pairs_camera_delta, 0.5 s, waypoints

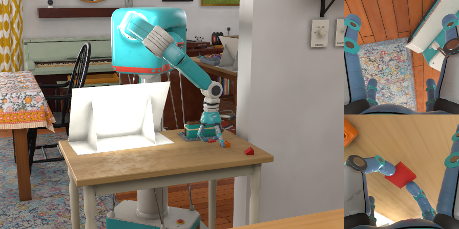R 155 108 1940, 0 97 23, -86 11 -50, 26, tips 0 -21 111, 87 0 116, 0 19 111, -80 0 120. L -102 211 2858, 6 98 18, 83 5 -56, 126, tips 0 73 123, 73 0 123, 0 -73 123, -73 0 123. Base. Camera 1339, 0 -97 -23

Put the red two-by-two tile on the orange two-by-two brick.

R: position x=+65 y=-6 z=+65 rotation rx=+0.1 ry=+5.0 rz=+0.9 grip=-15 thumb thumb_x=+0 thumb_y=+3 thumb_z=-2 index index_x=+0 index_y=+0 index_z=+0 middle middle_x=+0 middle_y=-5 middle_z=-3 ring ring_x=+0 ring_y=+0 ring_z=+0 | L: position x=+0 y=+0 z=+0 | base forward=+0 left=+0 turn_left=+0.0
